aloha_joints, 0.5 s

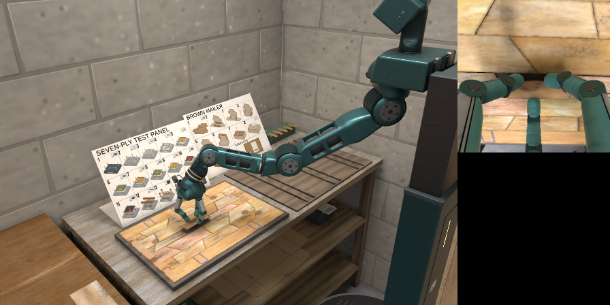R joints -45 52 51 11 -65 164, 501 454 55, -2 0 -100, -50 -87 1, 32, tips 0 -23 152, 21 12 152, -22 13 153. Torso joints 608. Base. Camera -427 1156 867, 65 -62 -44, -70 -71 -3
[-0.790, 0.910, 0.892, 0.193, -1.141, 2.867, 0.22, 0.000, -0.023, 0.152, 0.021, 0.012, 0.152, -0.022, 0.013, 0.153, 0.608, 0.000, 0.000, 0.000]

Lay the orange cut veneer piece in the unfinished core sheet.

[-0.788, 0.909, 0.835, 0.199, -1.086, 2.853, 0.20, 0.000, -0.023, 0.152, 0.020, 0.012, 0.152, -0.020, 0.012, 0.152, 0.608, 0.000, 0.000, 0.000]
